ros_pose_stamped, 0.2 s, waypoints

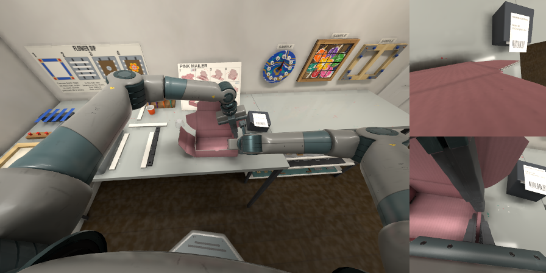R 619 -106 820, 61 8 -79, 13 -99 0, 9. L 633 -100 880, 4 -31 -95, 12 -94 32, 0. Base. Camera 133 8 1410, 66 7 -75, 11 -99 0
right_pose: {position: {x: 0.6186, y: -0.1060, z: 0.8198}, orientation: {x: -0.943, y: -0.063, z: -0.327, w: 0.021}}
right_gripper: {position: 0.0087}
left_pose: {position: {x: 0.6326, y: -0.1002, z: 0.8804}, orientation: {x: 0.985, y: 0.062, z: 0.012, w: 0.160}}
left_gripper: {position: 0.0000}
base: {forward: 0.0000, left: 0.0000, turn_left: 0.000}

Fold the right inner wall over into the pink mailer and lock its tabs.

right_pose: {position: {x: 0.6135, y: -0.1071, z: 0.8113}, orientation: {x: -0.943, y: -0.064, z: -0.325, w: 0.024}}
right_gripper: {position: 0.0078}
left_pose: {position: {x: 0.6313, y: -0.0945, z: 0.8554}, orientation: {x: 0.986, y: 0.063, z: 0.013, w: 0.153}}
left_gripper: {position: 0.0013}
